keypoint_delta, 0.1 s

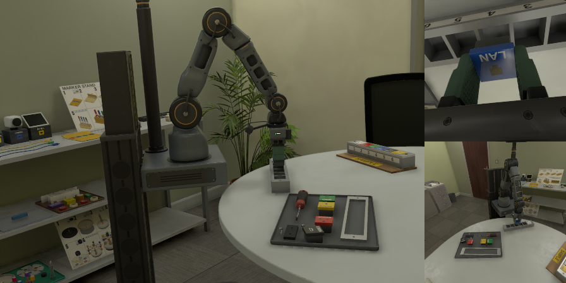R 211 384 1584, 1 100 0, 10 0 99, 42. Base. Camera 483, -1 20 98, 100 7 0

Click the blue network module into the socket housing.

R500502500501500509499500490 B500500500
